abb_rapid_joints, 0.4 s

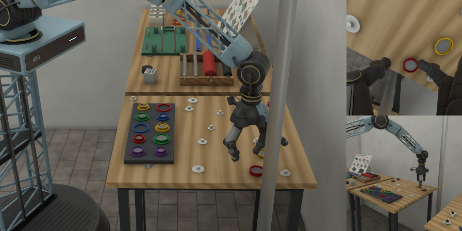R joints 4 63 9 65 -10 53 -50, 911 2 68, -1 0 -100, 57 82 0, 55, tips 0 -40 176, 30 118 163, 0 38 178, -30 124 158. Torso joints 618. Camera 1299 -1281 934, -39 78 -49, 90 44 0
MoveAbsJ [4.4,63.3,8.8,65.1,-9.7,52.9,-50.0], vmax, fine, tool0;
g_MoveTo 55.2;
Set_thumb [0.0,-40.2,176.1];
Set_index [30.3,118.1,162.7];
Set_middle [0.0,38.3,178.3];
Set_ring [-30.3,124.2,157.5];
Set_torso [618.0];

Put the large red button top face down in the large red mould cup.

MoveAbsJ [3.8,70.2,8.7,54.2,-9.9,56.1,-51.0], vmax, fine, tool0;
Set_thumb [0.0,-39.9,176.1];
Set_index [30.3,124.4,156.4];
Set_middle [0.0,38.4,178.3];
Set_ring [-30.3,124.7,157.3];
